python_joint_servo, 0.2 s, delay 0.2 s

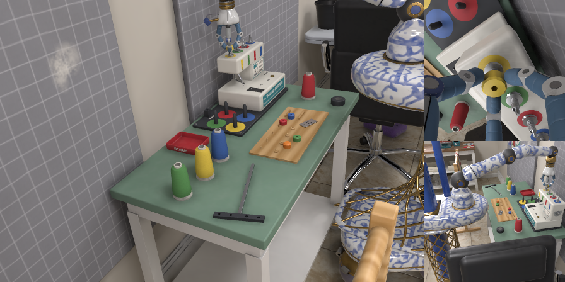R joints -8 65 6 33 -6 82 73, 699 105 1000, 1 0 -100, 47 -88 0, 26, tips 0 -21 146, 18 11 146, -18 10 147. Torso joints 586. Base. Camera -97 1457 1470, 49 -71 -50, -85 -52 -10
arm.servo_j([-0.133, 1.130, 0.107, 0.574, -0.099, 1.432, 1.271])
arm.gripper.move(0.026)
arm.move_thumb(0.000, -0.021, 0.146)
arm.move_index(0.018, 0.011, 0.146)
arm.move_middle(-0.018, 0.010, 0.147)
torso.move(0.586)
base.move(0.000, 0.000, 0.000)

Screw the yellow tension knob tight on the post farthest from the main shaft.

arm.servo_j([-0.096, 1.139, 0.232, 0.568, -0.205, 1.443, 0.321])
arm.gripper.move(0.031)
arm.move_thumb(0.000, -0.023, 0.146)
arm.move_index(0.019, 0.012, 0.146)
arm.move_middle(-0.021, 0.012, 0.147)
